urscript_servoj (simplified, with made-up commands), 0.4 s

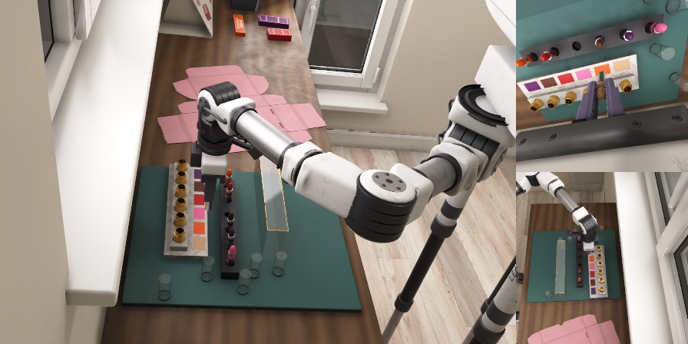R joints -48 99 91 103 82 87 125, 741 -32 934, 1 0 -100, 0 100 0, 13. Torso joints 636. Base. Camera 803 848 1723, -14 -76 -63, -99 7 13
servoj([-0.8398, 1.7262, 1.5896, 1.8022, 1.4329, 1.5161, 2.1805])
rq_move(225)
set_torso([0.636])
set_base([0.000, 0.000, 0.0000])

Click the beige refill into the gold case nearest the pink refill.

servoj([-0.8167, 1.7025, 1.6148, 1.5952, 1.4498, 1.5213, 2.3567])
rq_move(255)
